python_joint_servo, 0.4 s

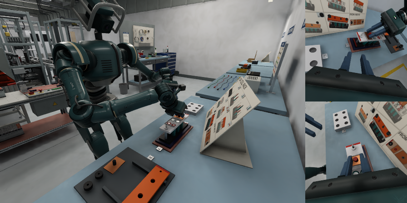R joints 55 27 -53 85 -100 67 -35, 546 -23 99, 17 66 -73, 97 -23 1, 23. L joints 22 48 -30 126 54 -57 -163, 460 126 123, 55 -59 -59, -61 -77 19, 28. Torso joints 424. Base. Camera 714 -645 428, -42 82 -38, 89 46 1
right.servo_j([0.954, 0.465, -0.927, 1.487, -1.753, 1.170, -0.603])
right.gripper.move(0.023)
left.servo_j([0.390, 0.840, -0.529, 2.204, 0.950, -0.995, -2.846])
left.gripper.move(0.028)
torso.move(0.424)
base.move(0.000, 0.000, 0.000)

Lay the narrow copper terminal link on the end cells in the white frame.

right.servo_j([0.982, 0.495, -0.909, 1.534, -1.730, 1.210, -0.568])
